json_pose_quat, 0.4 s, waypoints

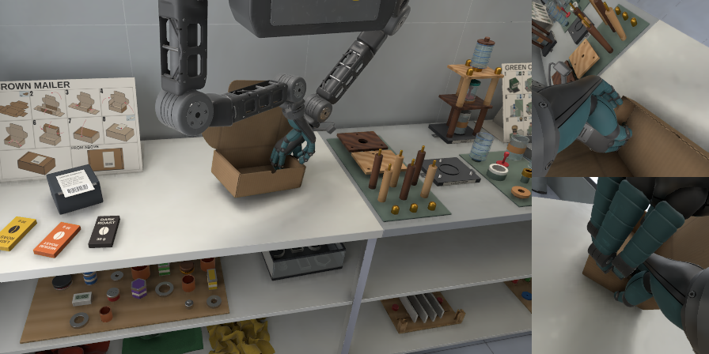R 182 -77 19, 0 1 -100, -17 99 1, 5, tips 15 42 123, 21 61 124, 4 62 123, -13 62 120. L 130 -63 105, 15 34 -93, 20 91 37, 54, tips 15 -14 125, 20 -82 126, 3 -85 127, -13 -80 122. Base. Camera -872 456 762, 77 -33 -55, -37 -93 5
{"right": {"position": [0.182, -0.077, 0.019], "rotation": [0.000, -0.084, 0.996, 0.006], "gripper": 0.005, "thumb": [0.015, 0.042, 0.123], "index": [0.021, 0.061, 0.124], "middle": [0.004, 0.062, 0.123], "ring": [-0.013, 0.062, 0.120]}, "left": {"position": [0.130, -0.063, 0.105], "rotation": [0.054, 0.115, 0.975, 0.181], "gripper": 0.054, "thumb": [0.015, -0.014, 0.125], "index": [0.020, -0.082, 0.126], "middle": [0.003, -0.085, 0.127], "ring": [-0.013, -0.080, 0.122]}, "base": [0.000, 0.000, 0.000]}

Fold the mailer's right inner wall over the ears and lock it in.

{"right": {"position": [0.182, -0.078, 0.012], "rotation": [0.001, -0.084, 0.996, 0.000], "gripper": 0.000, "thumb": [0.017, 0.062, 0.115], "index": [0.020, 0.049, 0.119], "middle": [0.004, 0.057, 0.121], "ring": [-0.012, 0.062, 0.120]}, "left": {"position": [0.124, -0.043, 0.078], "rotation": [0.046, 0.117, 0.967, 0.222], "gripper": 0.062, "index": [0.023, -0.096, 0.125], "middle": [0.004, -0.084, 0.127]}}
